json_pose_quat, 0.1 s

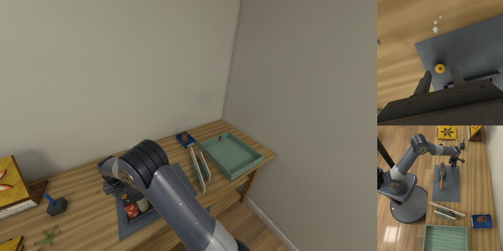R 456 385 863, -1 1 -100, 28 -96 -1, 46. Base. Camera 27 134 1529, 81 -20 -55, -23 -97 0
{"arm": {"position": [0.456, 0.385, 0.863], "rotation": [0.003, -0.990, -0.140, 0.002], "gripper": 0.046}, "base": [0.000, 0.000, 0.000]}

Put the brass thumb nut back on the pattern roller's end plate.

{"arm": {"position": [0.456, 0.385, 0.844], "rotation": [0.003, -0.990, -0.139, 0.002], "gripper": 0.040}}
